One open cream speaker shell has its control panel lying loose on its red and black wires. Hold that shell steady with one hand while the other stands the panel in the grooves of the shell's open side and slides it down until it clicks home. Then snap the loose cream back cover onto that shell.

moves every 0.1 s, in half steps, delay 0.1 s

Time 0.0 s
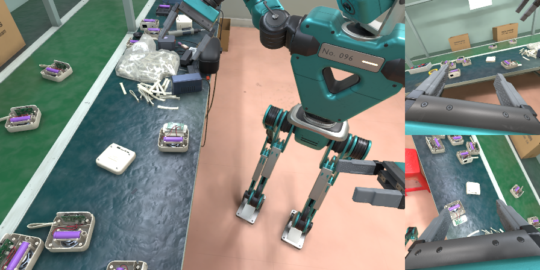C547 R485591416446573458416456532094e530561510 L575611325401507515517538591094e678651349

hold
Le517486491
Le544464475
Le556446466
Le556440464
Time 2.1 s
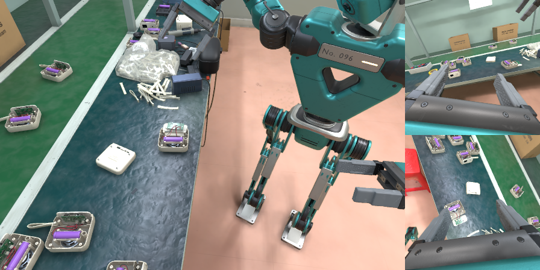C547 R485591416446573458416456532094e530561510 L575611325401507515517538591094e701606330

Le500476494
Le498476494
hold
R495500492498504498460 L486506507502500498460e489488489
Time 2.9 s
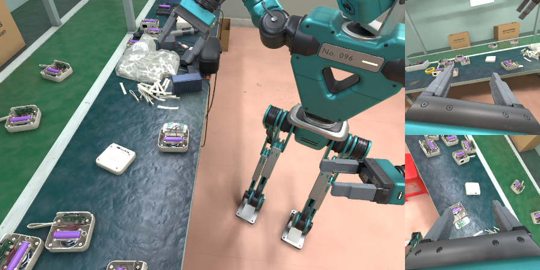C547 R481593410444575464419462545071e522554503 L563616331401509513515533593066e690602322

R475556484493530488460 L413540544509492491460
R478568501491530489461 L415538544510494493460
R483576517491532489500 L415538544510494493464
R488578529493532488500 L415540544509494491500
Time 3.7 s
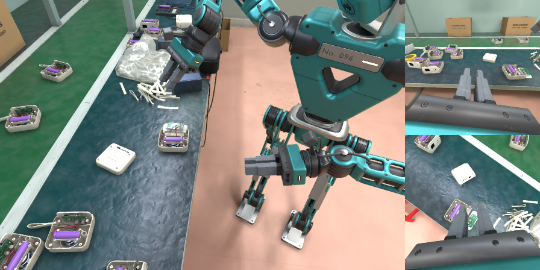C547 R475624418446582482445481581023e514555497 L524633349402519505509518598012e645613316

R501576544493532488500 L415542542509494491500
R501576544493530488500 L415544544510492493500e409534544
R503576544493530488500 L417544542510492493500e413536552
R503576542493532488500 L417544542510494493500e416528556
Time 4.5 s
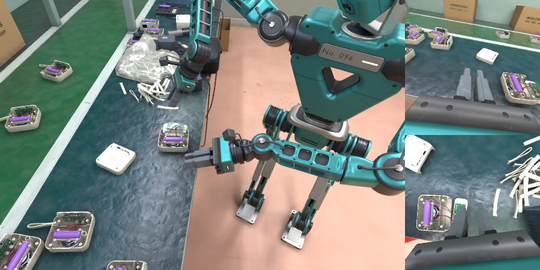C547 R475658436456590496487497599023e506563495 L487653368405530499500503600012e606624341

R497550512495520492500 L452544525508496495500
R496528504498514494500 L473530514504498498500
R498512500 L490514503
hold
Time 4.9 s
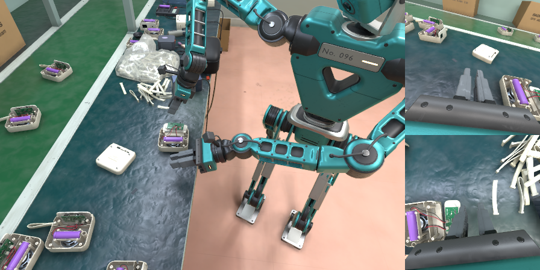C547 R475666438460591499498500600023e503568494 L480660372405532498498500600012e600626350

hold
L500500500
R502504498
R505510492500502500500
R507518487500504500500
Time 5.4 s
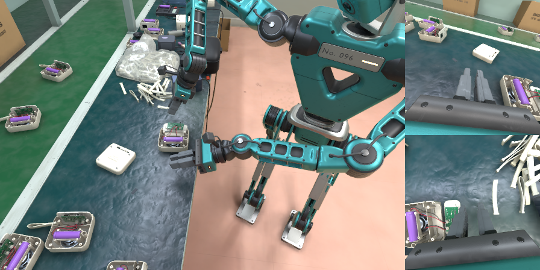C547 R475667437460591499498500600023e502569493 L480660372405532498498500600012e600626350

R507524487500506502500
R507526491
R504522494500502500500
R502514494
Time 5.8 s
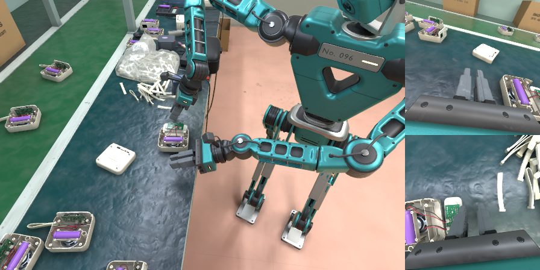C547 R477672435459591500501500600023e499575491 L480660372405532498498500600012e600626350

R501506486
R501502478
R498500472
R498500466
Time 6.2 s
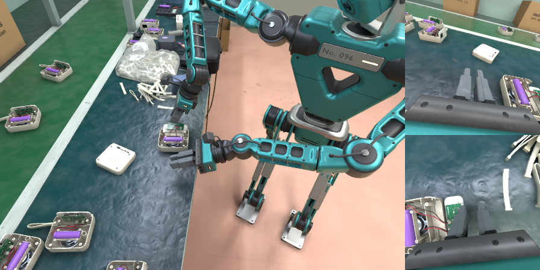C547 R477673431459591501502500600023e496579489 L480660372405532498498500600012e600626350

R498500466
R500500468
R500500468
R500500466
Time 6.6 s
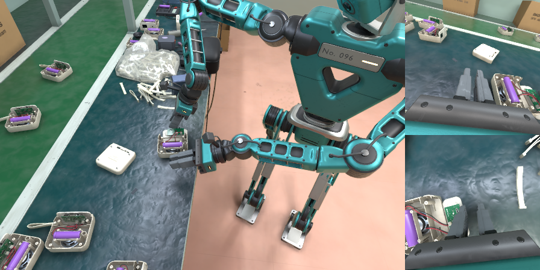C547 R477673424459591501502500600023e493585486 L480660372405532498498500600012e600626350

R498500466
R498500468
R500500468
R500500468
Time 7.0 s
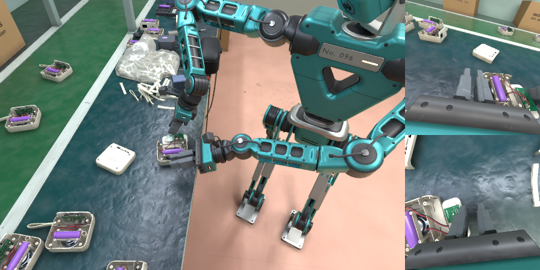C547 R476673417459591501501500600023e491591482 L480660372405532498498500600012e600626350

R500500466
R500500470
R499500478
R499500486
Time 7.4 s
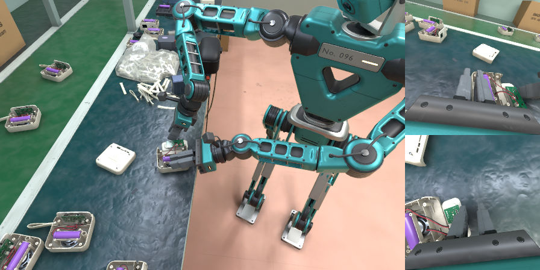C547 R476673410459591501502500600023e489596478 L480660372405532498498500600012e600626350

hold
hold
hold
R500500500500494500500 L508508499500492498500
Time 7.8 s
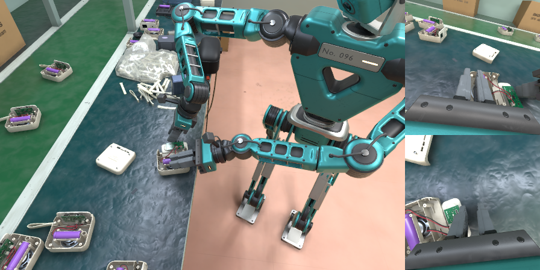C547 R476673409459591501501500600023e489597477 L480660372405532498498500600012e600626350

R500500498500488500500 L514516499500484498500
R500500498500484500500 L516524497500482500500
R498500498500480500500 L512530497500484500500
R500500500500482500500 L506526500500490500500
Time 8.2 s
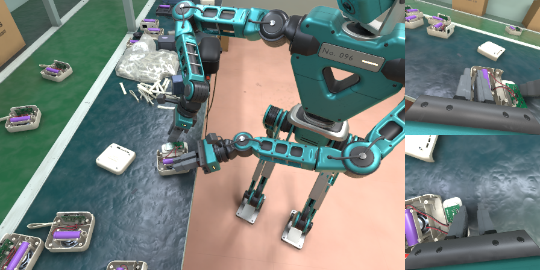C547 R476673409459591496490500599023e489595479 L483665371407533487486500599012e602632353

R500502500500488500500 L502520500500496500487
R500508500 L502512500
R500512500
hold
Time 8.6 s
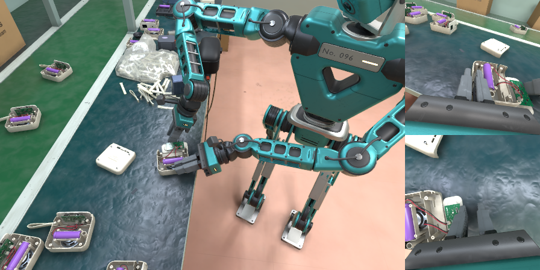C547 R476674409459591493484500599023e490594479 L483667371407533485484500599002e602633355

hold
hold
hold
R500500500 L508502499
R500496500 L516500499
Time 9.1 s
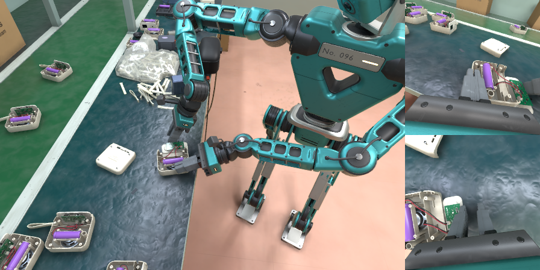C547 R476674409459591493484500599023e490594479 L484667371407533485484500599002e603634355

R502496494
R501498490 L504500500
R501500492
R500496496
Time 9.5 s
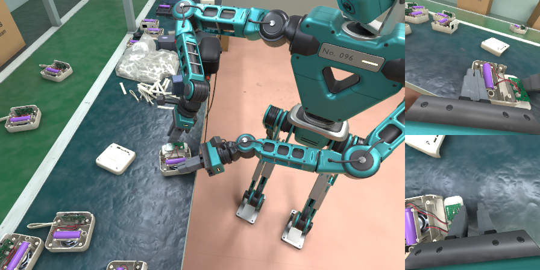C547 R476673407460591494485500599023e489595478 L485667371407533485484500599002e604634353

R502488494
R501480492
R501478488
R503478484 L500500504
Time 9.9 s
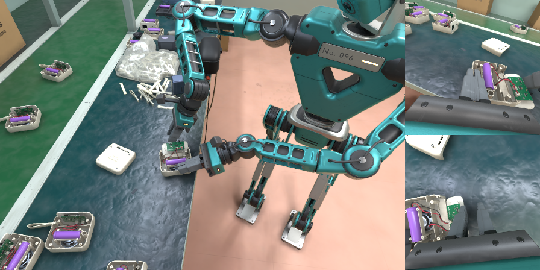C547 R477670406459591494484499599023e489595478 L486667371407533484484501599002e604634353

R503480480
R505484478
R504492476
R504496474
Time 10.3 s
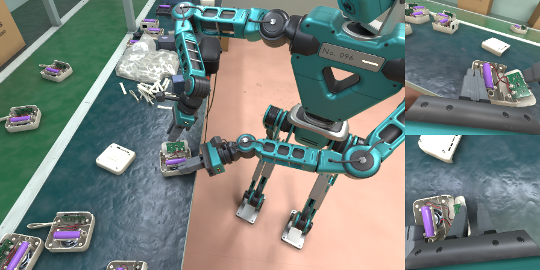C547 R477665402459591494485500599022e488597476 L486667371407533485484501599002e604634353

R504500474
R504504474
R504508474
R505510478
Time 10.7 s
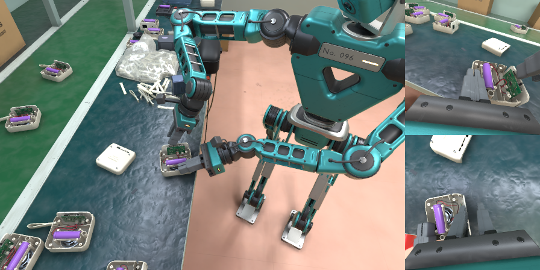C547 R478664396459591493484501599023e487601471 L486667371407533484484500599002e604634353

R505512480
R504514476
R503522482
R503528488500498498500
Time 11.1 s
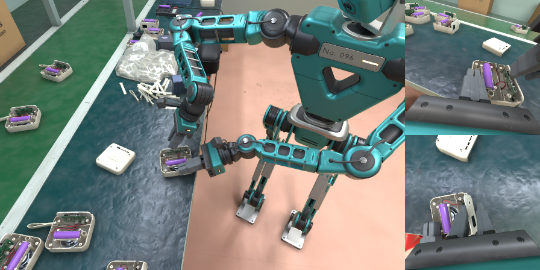C547 R479664393458591495485499599020e486604468 L486667370407533484483501599002e604634353

R503530490500498496481
hold
hold
R502530496500500498500
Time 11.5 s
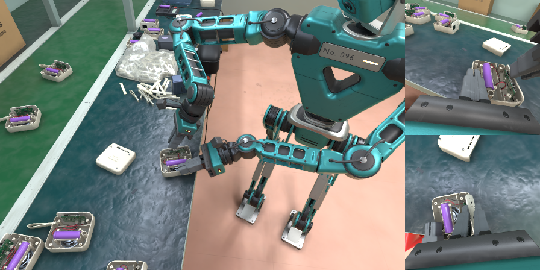C547 R479664392459591493484500599003e486605467 L486667370407533484483501599002e604634353

hold
hold
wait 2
R501522508
R501516508
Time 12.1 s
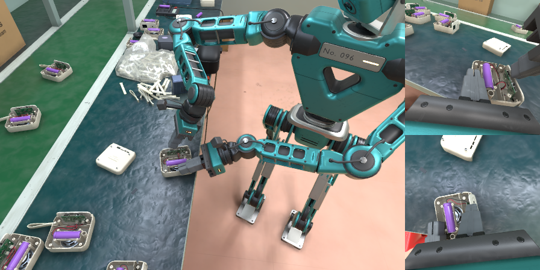C547 R479664391458591492484501599000e486605467 L486667370407533484483501599002e604634353

R499510508
R500504506
R500498504
R500492502502500498523
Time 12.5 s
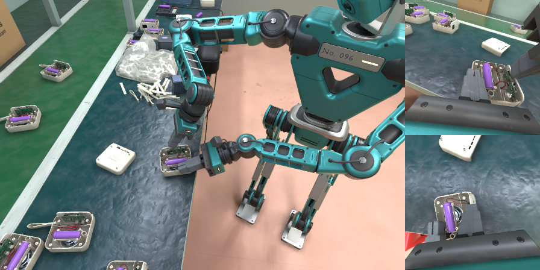C547 R479664392459591494484500599000e486604467 L486667371407533485484500599002e604634353

R500492500
R500498500500500500500
hold
hold
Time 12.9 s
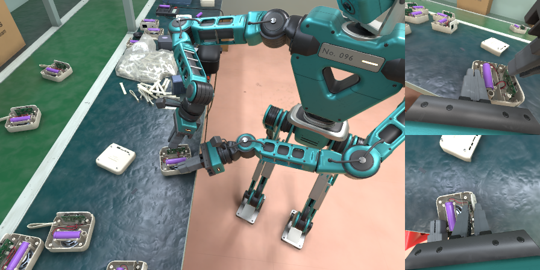C547 R479663392460591494484500599022e486604467 L486667371407533485484500599002e604634353

hold
hold
hold
R500508500
R500516502
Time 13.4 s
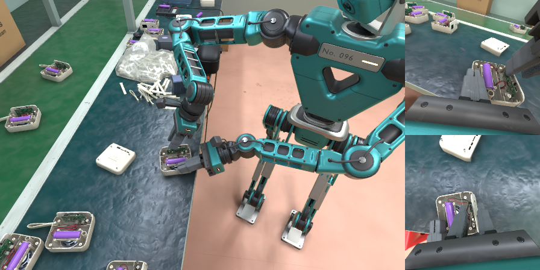C547 R479663392460591494484500599023e486604467 L486667371407533485484500599002e604634353

R500520500
R500520498
R500516498
R500508500
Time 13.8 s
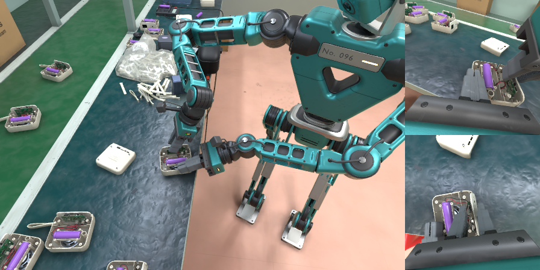C547 R479667392460591494484500599023e487606467 L486667371407533485484500599002e604634353

hold
hold
R500500500500500500477
hold
hold
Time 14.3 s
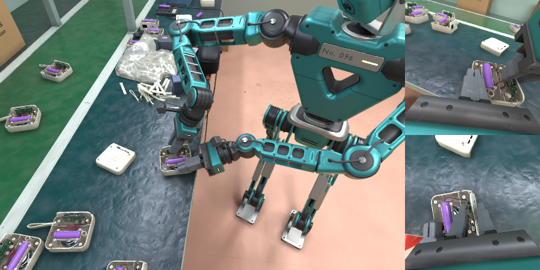C547 R479667392460591494484500599020e487606467 L486667371407533485484500599002e604634353

hold
hold
hold
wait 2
R500490500
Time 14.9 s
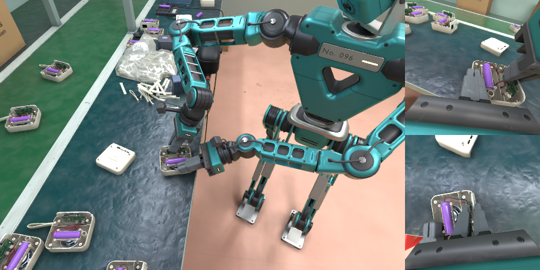C547 R479667392460591494484500599011e487606467 L486667371407533485484500599002e604634353

R498478502
R498470502
R498470498
R498480496
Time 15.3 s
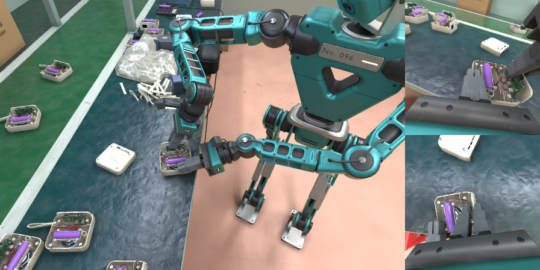C547 R478662392460591494484500599011e486604467 L486667371407533485484500599002e604634353

R500492496
hold
hold
hold
R500500500490498499500
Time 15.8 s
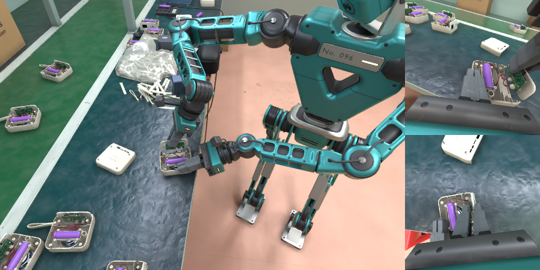C547 R478661392460591494484500599011e486604467 L486667371407533485484500599002e604634353

R500502500484498497500
R500506500488500499500
R502510496
R502508494
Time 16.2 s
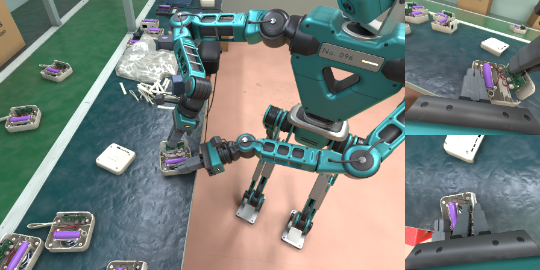C547 R478662391461591486484508598011e487602471 L486667371407533485484500599002e604634353

R501504492
hold
R502500496498498498500
R500502500
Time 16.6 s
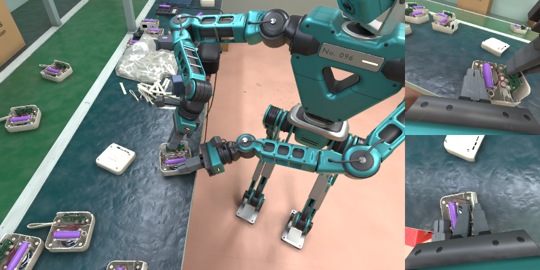C547 R479662390461591487484507598011e487603470 L486667371407533485484500599002e604634353

R500504504
R500506504
R500508502
hold
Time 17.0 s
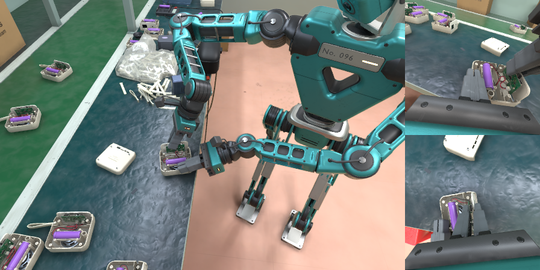C547 R479663391461591486483508598011e487602471 L486667371407533485484500599002e604634353

hold
hold
R500502498
R500508496
R500514496
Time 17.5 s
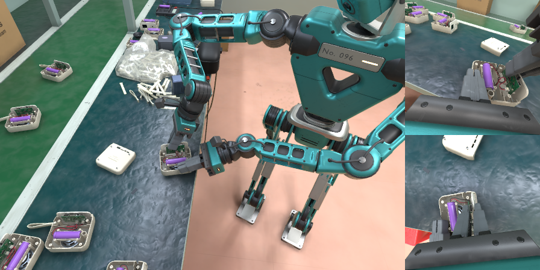C547 R479664391461591486483508598011e487603470 L486667371407533485484500599002e604634353

R502516498500500500500
R502518500
R500518500
R500524500
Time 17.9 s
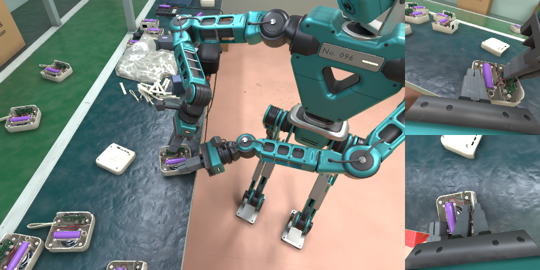C547 R479666391460591486483508598011e487604470 L486667371407533485484500599002e604634353

R500528500500500496500
R500530500
hold
hold
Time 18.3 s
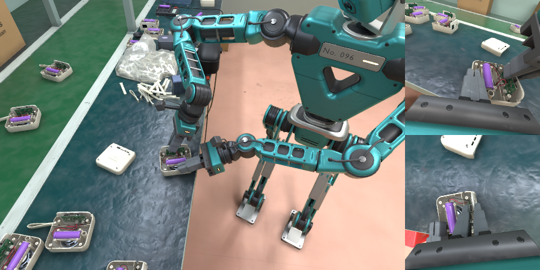C547 R478666391461591486483508598011e487604470 L486667371407533485484500599002e604634354

R500534502
R500538502
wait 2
R500520500
R502504500
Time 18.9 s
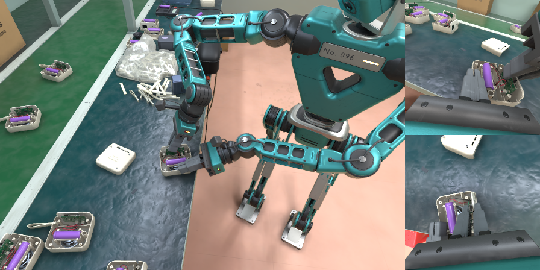C547 R478666391461591486483508598011e487604470 L486667371407533485484500599002e604634353

R502498500500500498500
R500494500
R500494500
R500496500
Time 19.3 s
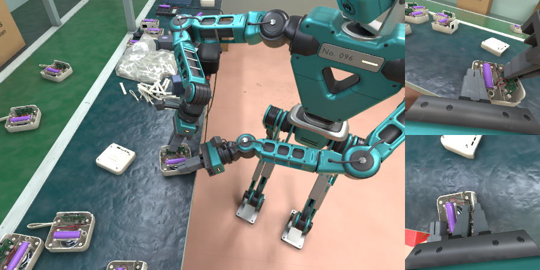C547 R479665391461591486484508598011e487603470 L486667371407533485484500599002e604634353

hold
hold
R500502500502500502500
R500506500
R500508500
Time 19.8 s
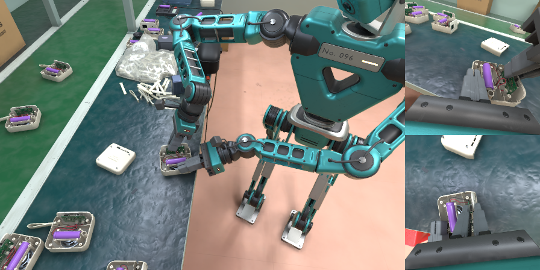C547 R479665391461591487483507598011e487604469 L486667371407533485484500599002e604634353

R500510500
R498516500
R498526502500500498500
R498536502
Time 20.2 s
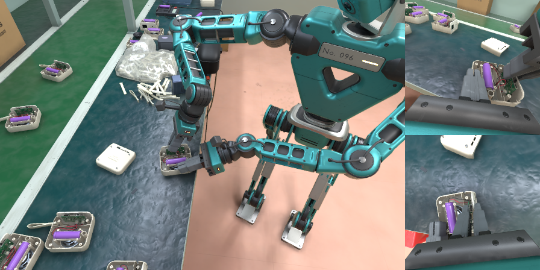C547 R479666391460591487483507598011e487604469 L486667371407533485484500599002e604634354

R500542502502500496500
R500544502
hold
hold
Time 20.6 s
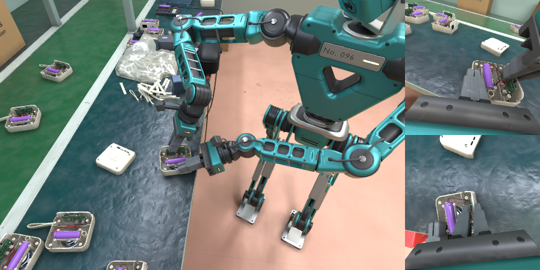C547 R479666391461591487484507598011e487604469 L486667371407533485484500599002e604634354

R500522500500500498500
R500504500
R500498500
R500494500
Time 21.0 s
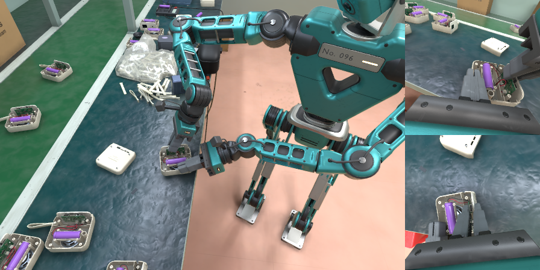C547 R479666391461591488484506598011e487604469 L486667371407533485484500599002e604634353

R500492500
hold
hold
hold
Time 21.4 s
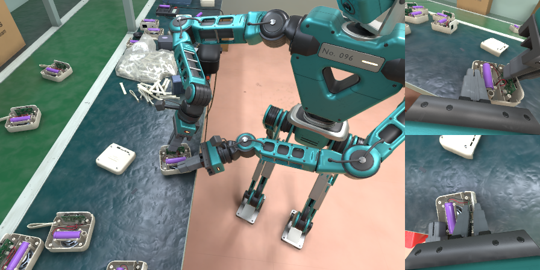C547 R478666391461591488484506599011e487604469 L485667371407533485484500599002e604634353

R500502498
R500506498498500498512 L500506498500500500511
L500504500
hold
hold
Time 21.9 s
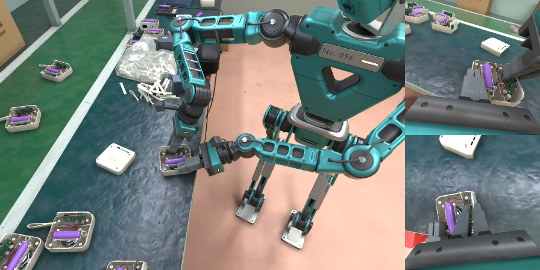C547 R478666391461591488484507598018e487604469 L485667371407533485484500599002e604634353

hold
hold
hold
hold
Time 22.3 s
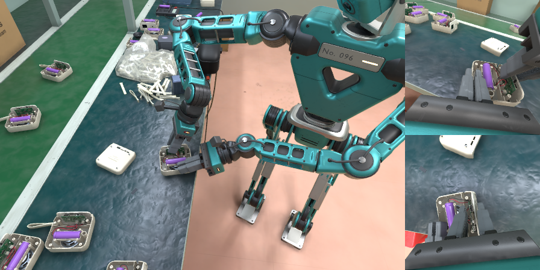C547 R478666391461591487484507598023e487604469 L485667371407533485484500599013e604634353

R500496500 L500498500
R498474500 L500482500
R492452499500502502500 L502464496
R464450496504512506500 L509456481
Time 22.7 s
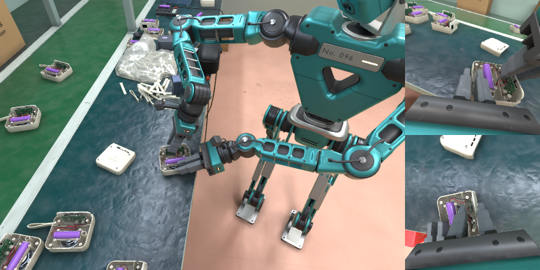C547 R478663391461591487484507598023e487602470 L485665371407533485484500599013e604632351

R433460494509522507540 L516458463
R417478491511528509540e489512459 L521470449
R413492492511530511540 L524480444
R413500492511532511540 L526490440500498500500
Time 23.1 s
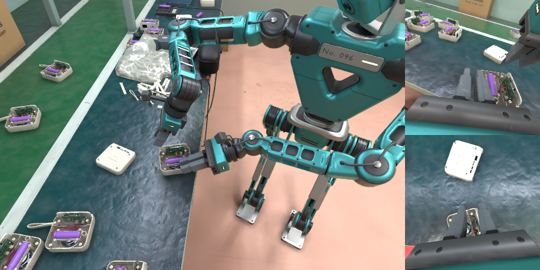C547 R463655389455589500501500600035e485605461 L489657363407533485484500599013e609628341

R413508492511532511540 L526496442
R413512492511532511540 L521500453
R415516492511530511536 L514502465
R417524491509530513500 L507502484
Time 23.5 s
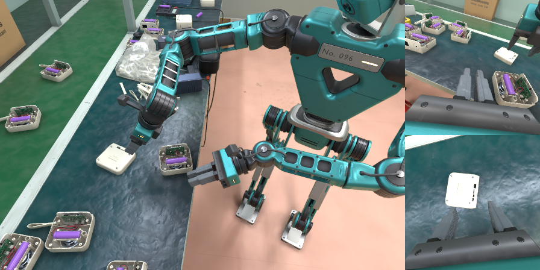C547 R444657387450585519525493597071e485610447 L495656351407533484483500599013e615626335

R421528493509530513500
R442530496509524509500 L500500500
R464530496507516508500
R482518497502508506500
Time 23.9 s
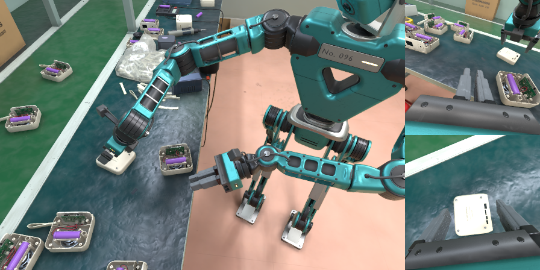C547 R430663386450579535545489589094e487613433 L495656350407533484483500599013e615626334

hold
R500502500
R500502500500500500500
R500502500
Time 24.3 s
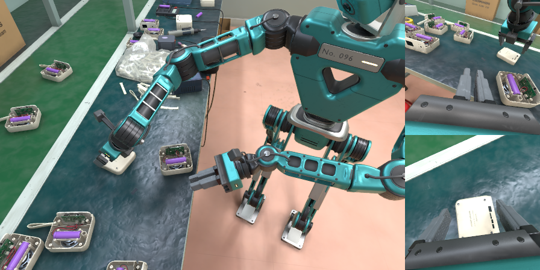C547 R429664386449578536547490588094e487614432 L495656350407533484483500599013e615626334

hold
R502504500
R502518500500498500500
R504530502500496500500
